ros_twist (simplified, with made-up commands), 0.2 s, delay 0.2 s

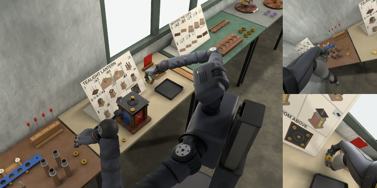R 540 -443 44, 0 1 -100, 94 -34 0, 16, tips 15 31 125, 24 61 125, 6 63 126, -10 43 56, -22 42 51. L 443 343 347, 0 0 -100, -100 0 0, 96, tips 15 12 123, 21 -106 124, 4 -106 125, -13 -107 122, -28 -104 102. Base. Camera -26 826 1287, 32 -64 -70, -90 -45 0

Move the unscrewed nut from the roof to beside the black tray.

right_twist: {linear: {x: 0.002, y: 0.000, z: -0.030}, angular: {x: 0.00, y: 0.00, z: 0.00}}
right_gripper: {position: 0.001}
right_thumb: {thumb_x: 0.000, thumb_y: 0.000, thumb_z: 0.000}
right_index: {index_x: 0.000, index_y: 0.000, index_z: 0.000}
right_middle: {middle_x: 0.000, middle_y: 0.000, middle_z: 0.000}
right_ring: {ring_x: 0.000, ring_y: 0.000, ring_z: 0.000}
right_little: {little_x: 0.000, little_y: 0.000, little_z: 0.000}
left_twist: {linear: {x: 0.000, y: 0.000, z: 0.000}, angular: {x: 0.00, y: 0.00, z: 0.00}}
left_gripper: {position: 0.096}
left_thumb: {thumb_x: 0.000, thumb_y: 0.000, thumb_z: 0.000}
left_index: {index_x: 0.000, index_y: 0.000, index_z: 0.000}
left_middle: {middle_x: 0.000, middle_y: 0.000, middle_z: 0.000}
left_ring: {ring_x: 0.000, ring_y: 0.000, ring_z: 0.000}
left_little: {little_x: 0.000, little_y: 0.000, little_z: 0.000}
cmd_vel: {linear: {x: 0.000, y: 0.000}, angular: {z: 0.00}}
